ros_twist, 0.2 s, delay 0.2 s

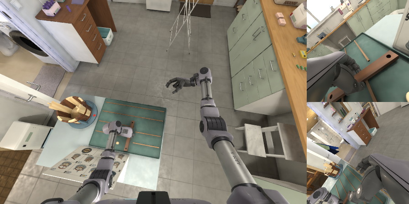R 576 -120 329, -55 78 -31, 82 43 -37, 64, tips 14 7 124, 24 86 125, 5 86 126, -11 40 66, -27 38 59. L 288 204 27, 0 0 -100, 18 98 0, 25, tips 15 -27 125, 22 -67 126, 5 -67 125, -11 -40 66, -27 -38 60. Base. Head 0 69. Camera 216 0 999, 36 0 -93, 0 -100 0

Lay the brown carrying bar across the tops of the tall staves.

right_twist: {linear: {x: 0.000, y: 0.000, z: 0.000}, angular: {x: 0.00, y: 0.00, z: 0.00}}
right_gripper: {position: 0.065}
right_thumb: {thumb_x: 0.000, thumb_y: 0.000, thumb_z: 0.000}
right_index: {index_x: 0.000, index_y: 0.000, index_z: 0.000}
right_middle: {middle_x: 0.000, middle_y: 0.000, middle_z: 0.000}
right_ring: {ring_x: 0.000, ring_y: 0.000, ring_z: 0.000}
right_little: {little_x: 0.000, little_y: 0.000, little_z: 0.000}
left_twist: {linear: {x: 0.030, y: 0.043, z: 0.128}, angular: {x: 0.04, y: 0.02, z: 0.15}}
left_gripper: {position: 0.008}
left_thumb: {thumb_x: 0.001, thumb_y: 0.010, thumb_z: 0.003}
left_index: {index_x: 0.000, index_y: 0.000, index_z: 0.000}
left_middle: {middle_x: 0.000, middle_y: 0.000, middle_z: 0.000}
left_ring: {ring_x: 0.000, ring_y: 0.000, ring_z: -0.014}
left_little: {little_x: 0.000, little_y: 0.000, little_z: -0.007}
cmd_vel: {linear: {x: 0.000, y: 0.000}, angular: {z: 0.00}}
head: {pan: 0.00, tilt: 0.00}
